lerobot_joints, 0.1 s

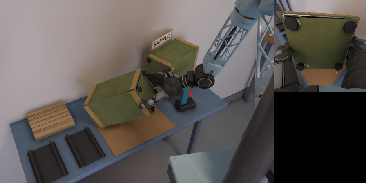R joints 20 42 19 131 102 46 -84, 618 198 218, 33 81 -49, 93 -37 0, 152, tips 0 -97 174, 30 94 176, 0 94 176, -30 94 176. Torso joints 572. Base. Camera -243 426 986, 74 -16 -65, -19 -98 3
{"j1.pos": 20.4, "j2.pos": 41.8, "j3.pos": 19.5, "j4.pos": 131.2, "j5.pos": 101.5, "j6.pos": 46.2, "j7.pos": -83.7, "grip.pos": 100, "thumb_x.pos": 0.0, "thumb_y.pos": -96.8, "thumb_z.pos": 173.6, "index_x.pos": 30.3, "index_y.pos": 94.2, "index_z.pos": 175.8, "middle_x.pos": 0.0, "middle_y.pos": 94.2, "middle_z.pos": 175.9, "ring_x.pos": -30.3, "ring_y.pos": 94.0, "ring_z.pos": 176.1, "t1.pos": 571.6, "forward.pos": 0.0, "left.pos": 0.0, "turn_left.pos": 0.0}

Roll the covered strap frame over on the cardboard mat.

{"j1.pos": 20.1, "j2.pos": 48.4, "j3.pos": 13.4, "j4.pos": 130.7, "j5.pos": 100.7, "j6.pos": 57.9, "j7.pos": -90.1, "grip.pos": 100, "thumb_x.pos": 0.0, "thumb_y.pos": -66.4, "thumb_z.pos": 183.7, "index_x.pos": 30.3, "index_y.pos": 78.0, "index_z.pos": 181.6, "middle_x.pos": 0.0, "middle_y.pos": 80.2, "middle_z.pos": 180.9, "ring_x.pos": -30.3, "ring_y.pos": 75.2, "ring_z.pos": 182.8, "t1.pos": 572.9, "forward.pos": -0.2, "left.pos": 0.0, "turn_left.pos": 0.0}
